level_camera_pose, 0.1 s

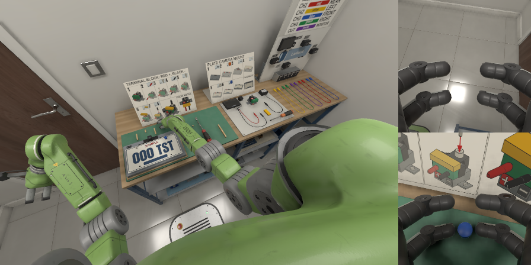R -241 732 605, -48 64 60, 78 0 62, 20, tips 18 -17 131, 18 19 131, -18 20 131, -18 -19 130. L -616 544 103, -60 71 -37, -52 0 85, 30, tips 18 23 130, 18 -23 131, -18 -23 130, -18 23 130. Base. Camera 760, 0 82 57, 100 0 0
R440683401452564560578500562020t500500500i500500500m500500500r500500500 L346636276440571463448500585030t500500500i500500500m500500500r500500500 B500500500

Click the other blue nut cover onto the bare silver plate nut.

R440683401452564560578500562014t500503500i500495500m500495500r500505500 Li500500499
